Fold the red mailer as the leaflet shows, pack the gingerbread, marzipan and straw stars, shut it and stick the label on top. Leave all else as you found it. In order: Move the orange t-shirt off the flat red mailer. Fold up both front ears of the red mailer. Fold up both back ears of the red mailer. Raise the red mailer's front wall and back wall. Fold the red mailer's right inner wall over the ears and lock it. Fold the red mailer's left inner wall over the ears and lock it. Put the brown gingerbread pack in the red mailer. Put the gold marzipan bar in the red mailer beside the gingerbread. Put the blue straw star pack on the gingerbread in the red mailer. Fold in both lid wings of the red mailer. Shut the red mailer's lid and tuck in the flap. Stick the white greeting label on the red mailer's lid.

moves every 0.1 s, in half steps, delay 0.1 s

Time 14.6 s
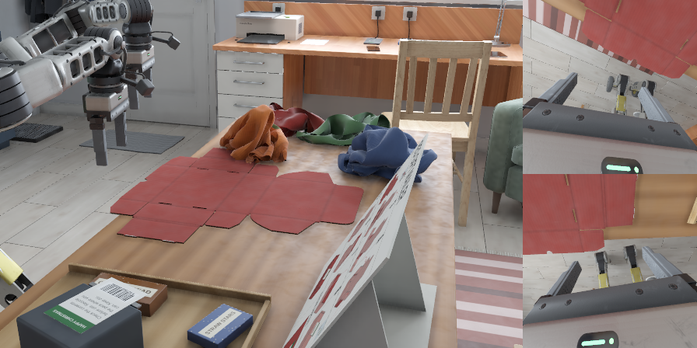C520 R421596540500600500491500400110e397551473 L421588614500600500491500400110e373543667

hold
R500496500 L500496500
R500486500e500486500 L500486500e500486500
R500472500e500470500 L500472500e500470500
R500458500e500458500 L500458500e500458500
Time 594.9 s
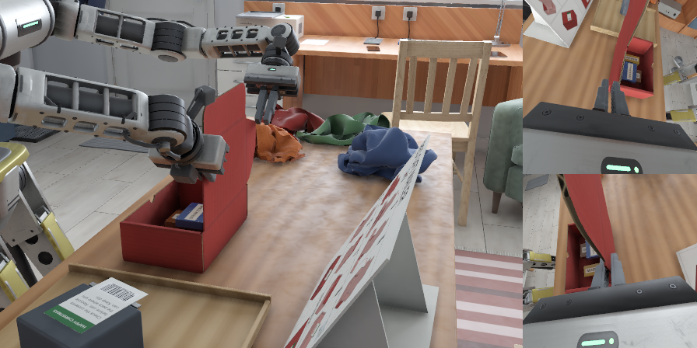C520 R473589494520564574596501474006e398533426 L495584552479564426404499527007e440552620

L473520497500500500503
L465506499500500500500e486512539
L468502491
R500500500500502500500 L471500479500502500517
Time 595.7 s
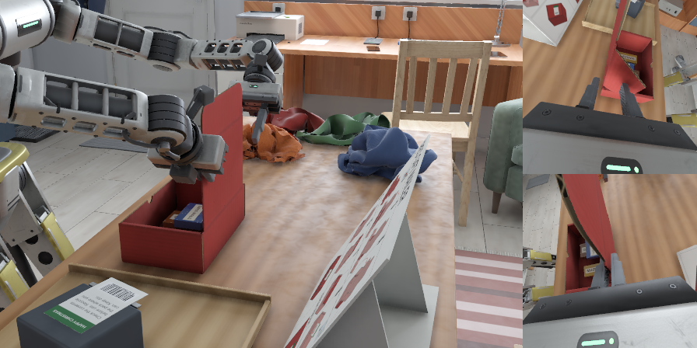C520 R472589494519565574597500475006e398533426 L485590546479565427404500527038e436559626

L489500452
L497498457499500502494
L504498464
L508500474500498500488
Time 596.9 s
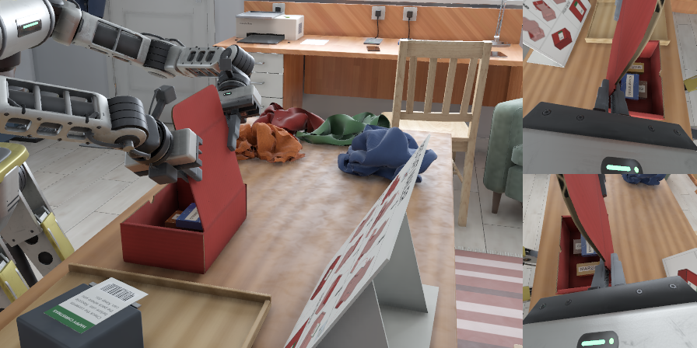C520 R466590496538562569592470476006e387534422 L478591535497562422408530527006e432564631

R473518509491502463500 L472516506488498463500
R477516506494502470500 L475514505488498471500
R485512505498500482500 L483510503492498483500
R492508502499502487500 L490508501493500488500
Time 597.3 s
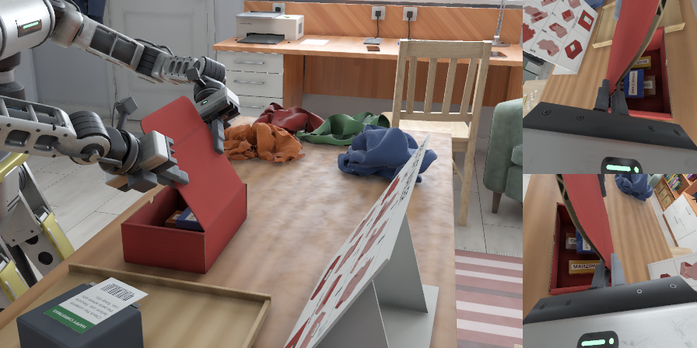C520 R461593497554555564581445479007e379535420 L472594536514555418420555523006e424570641

R493508503499502487500 L493508500495500489500
R493508503500502488500 L493508500495500489500
R494508501499502490500 L493506500495498489500
R493508503499502490500 L492510504498498496537
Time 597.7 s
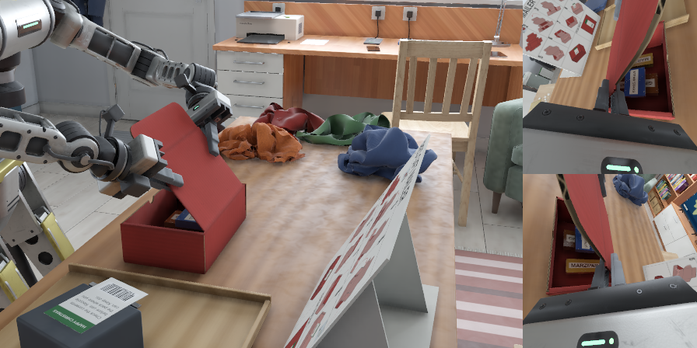C520 R459594498559551563575437481007e377536420 L470595537519551416426563522006e421572643

Re496506499 L491516511506496513500e500494507
L491522521513494528540e505478503
L496522531517492533523
L499532542520494535524
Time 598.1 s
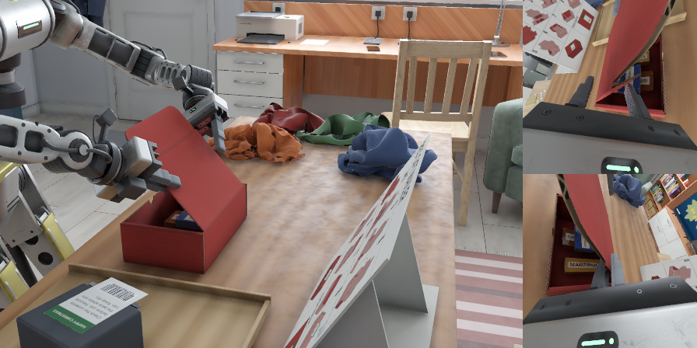C520 R458595498562549562572433481007e376537420 L468598539517556419421557522058e420570645

L505528547521496533500
L509526549521496533500
L516520556521496533500
L518502560522496529500
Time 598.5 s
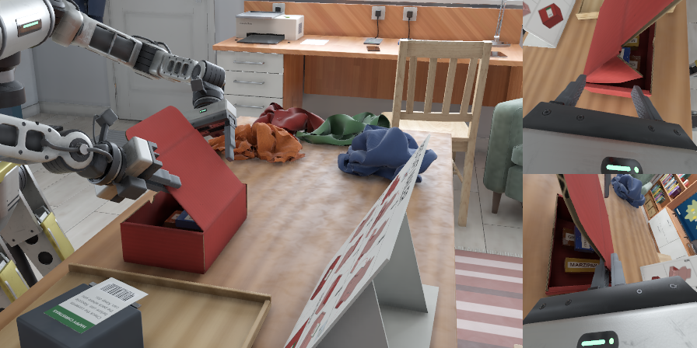C520 R458595498562548562572433481007e376537420 L469604548504570429409532526082e423567645

L510460550522498517500
L502422537522498507503
L497406522522498503500
L496404507522498503486
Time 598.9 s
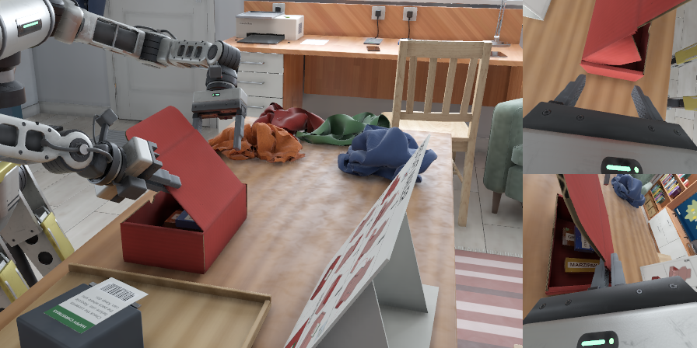C520 R458595498562548562572433481007e376537420 L471597559495580441405514527085e426559646

L492406487522500503500e538436472
L487412472522500503465e541434460
L479428452522498503500
L473448435522498503479
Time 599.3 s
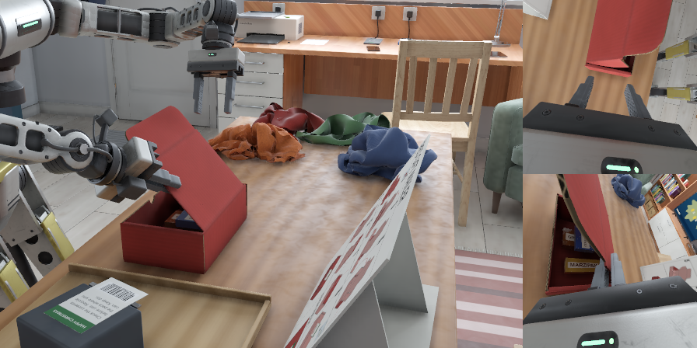C520 R458595498562548562572433481007e376537420 L469576558494589454404508528050e434546641

L469470420522498503500
L468484414522498503487
L464490412518500502500
L466494410513500502500
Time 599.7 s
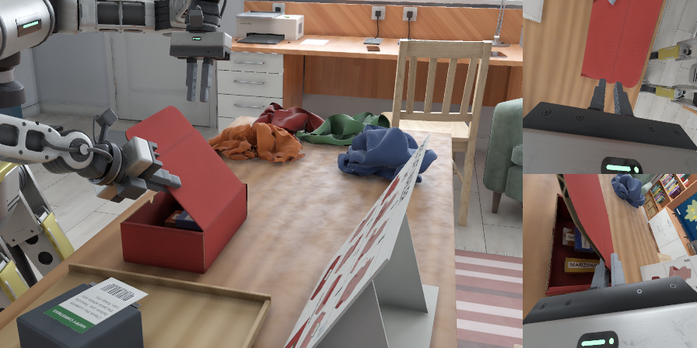C520 R458595498562548562572433481007e376537420 L463569542493595470404502527015e442537623

L467504409
L468516410e503494423
L472532415e498502430
L478536428
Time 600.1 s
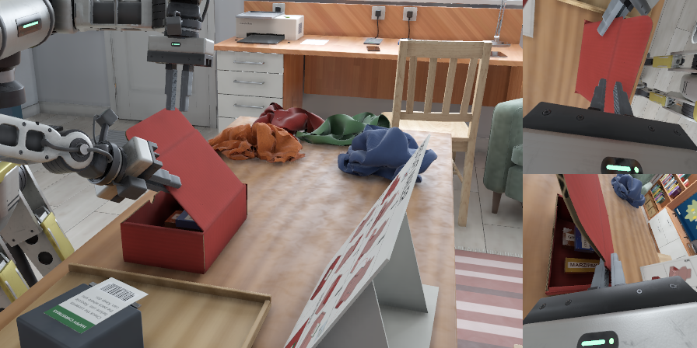C520 R458595498562548562572433481007e376537420 L455569522493597476404499527015e444534604

L487524458
hold
hold
hold
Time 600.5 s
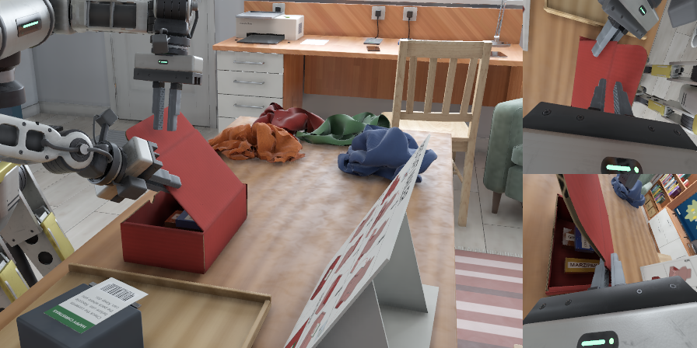C520 R458595498562548562572433481007e376537420 L452574513493597476404499527015e443535595

hold
hold
L501500503
hold
hold
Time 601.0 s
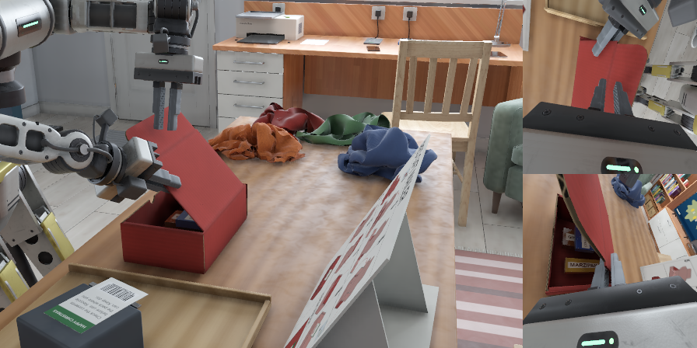C520 R458595498562548562572433481007e376537420 L452574513493597475404499527015e443535596

hold
L496506499
L492512502500502500500
L493516503
L499520502500500500515
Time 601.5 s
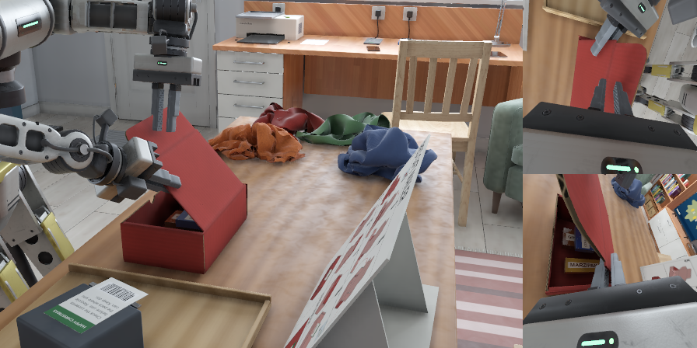C520 R458595498562548562572433481007e376537420 L451575513493597476404499527015e443536596

L501524498
L503530499500500500535
L498534499
L494536501502502501516
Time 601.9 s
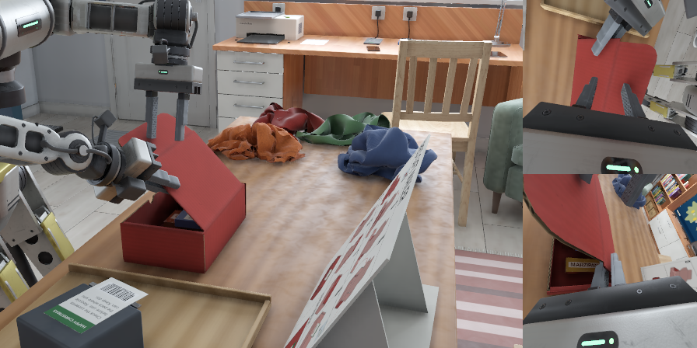C520 R457596499561548563572432482007e377537420 L452580513493597475404500527050e443538597

L499540502
L500540500502500501503
L506540499
L508540498
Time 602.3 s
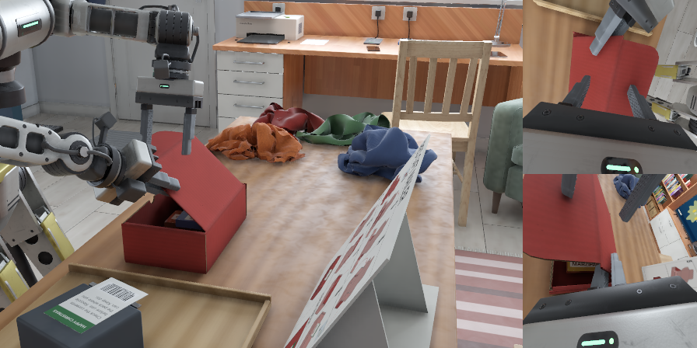C520 R457596498561549562572433483007e377537420 L452586513492597475404499527068e443542597

L511536498
L513530499501500498494
L514524497
L514520497499500497489
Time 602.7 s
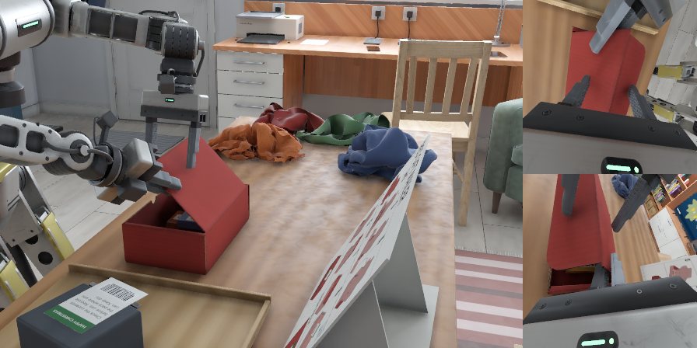C520 R458596498562549562572433481007e377537420 L454592512491597476404498527067e443545596

L512514496
R496500502503500502536 L509512497501500498495
R494506498503502514500
R492516490502506525500 L503506499
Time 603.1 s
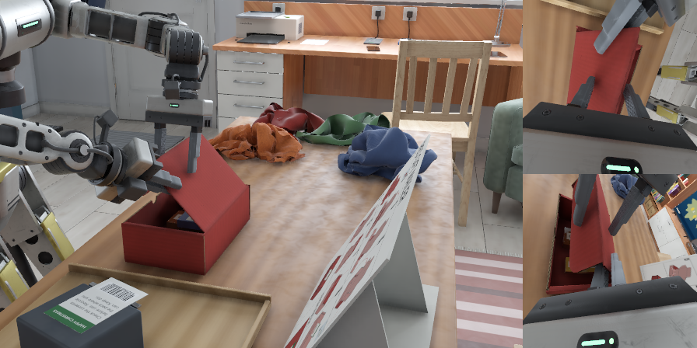C520 R458595498562549562572433480021e376537420 L456594512492597476404499528053e442545595

R487522484502506533524
R482528474500506536500
R478530464501506539515
R480528458501506539500
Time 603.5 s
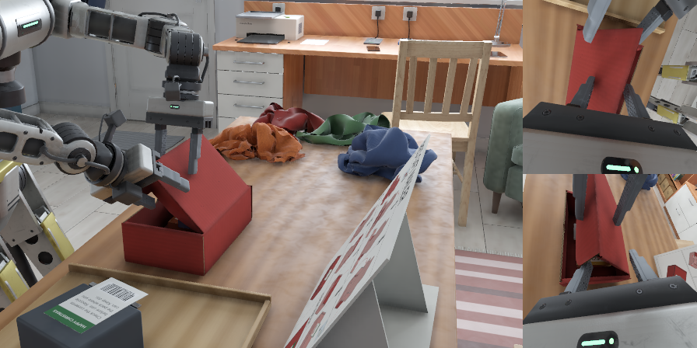C520 R455599494553561560584451476067e376536420 L456594512492597476404499528053e442546595

R496520447501506534469
R521510432502504525500
R550508435502504518460
R572518456502504516460
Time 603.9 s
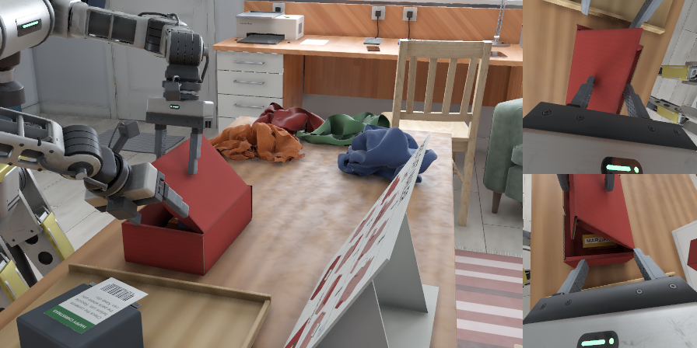C520 R455604483539571559592472473082e375535420 L456594512492597476404499528053e442546595

R584530481502506516460
R585538501502506516500
R572542526502506516460e598506536
R546546557502506516460
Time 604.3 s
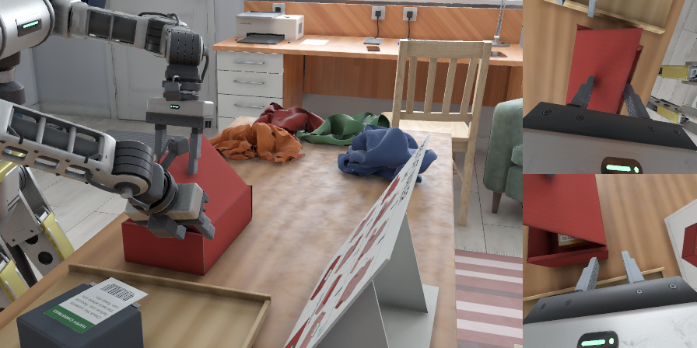C520 R471609477532574559594484469042e393537424 L456594512492597476404499528053e442546595

R519536558500506512485 L499510502497500493500
R498518532 L491520503494500480500
R492504509 L485530505493500471500e502506537
R492502502 L485534505491500470500
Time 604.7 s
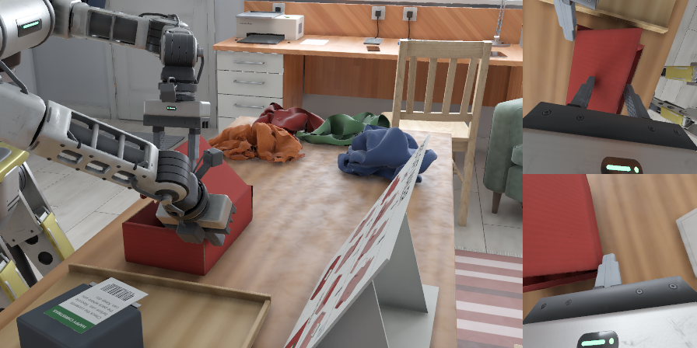C520 R477616487528576558594492466000e405538430 L455595512499597474404507528053e442546597

L488534504491500470500
L488534504491500470500
L489536502491500470500
L492536502491500470500
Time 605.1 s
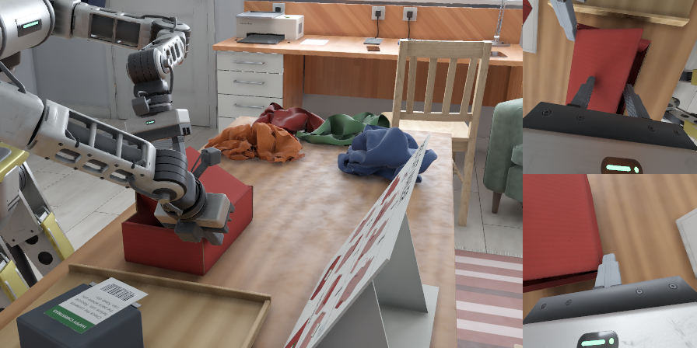C520 R477616487528576558594492466000e405537429 L452602513521592468408530526053e442548603

L490528501493494481517
L486514496496484502500
R498488489 L483506496500482519521
R499464466 L478510500504492524500
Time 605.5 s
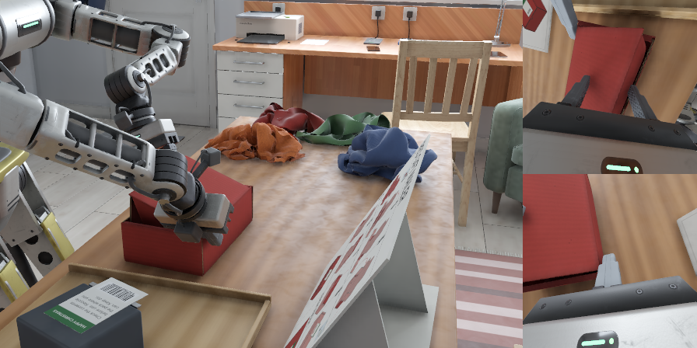C520 R476616487528576558594492466000e405537429 L450607513535587465412543520070e442552604

R492440447 L481510504506502523500
R472428441 L484516506506506523500
R467432455498506503510 L489520505507506522500
R481450478493520507508 L492522504506506520500
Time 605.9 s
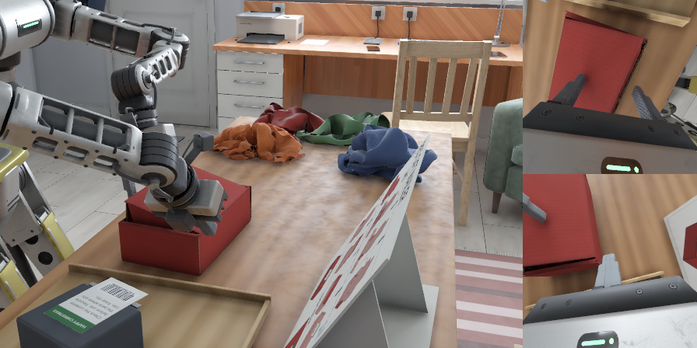C520 R474605478528576558594492466000e396534425 L446609514520593469406527519086e441554603

R494468494486532510503 L493522503503506517500
R497474493485536512500 L496522502503504514500
R493478488486536510509 L499520502
R489480483486536510500e487484498 L499518502502500504500
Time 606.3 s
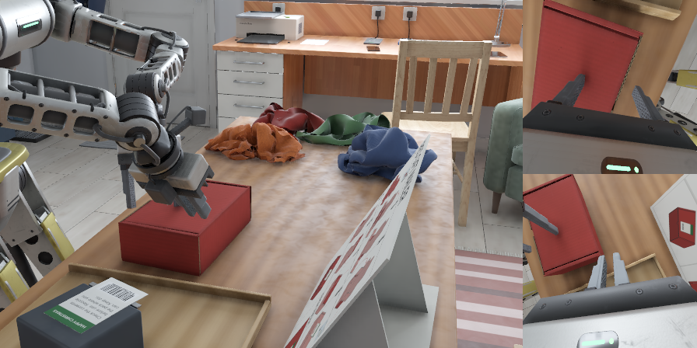C520 R471596474533583546585494448014e389531422 L445613514508595471404515524086e440556602

R489486481485536512507 L499522502e499502497
R490488479485534512500
R488494478485534512507
R487496477485536512500
